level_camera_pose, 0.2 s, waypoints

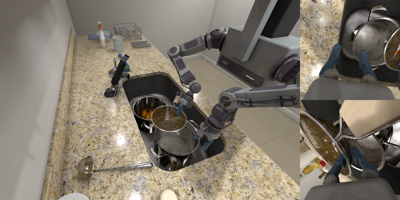R 184 627 601, -48 79 -39, 61 62 50, 1. L 232 544 346, -24 97 -8, -34 0 94, 40. Base. Camera 901, 1 66 75, 100 -1 0
R546657400452579461561562550001 L558636336476597492466500594040 B500500500

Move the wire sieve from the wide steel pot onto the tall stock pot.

R552659391452579461561562550000 L558636336476597492466499594040
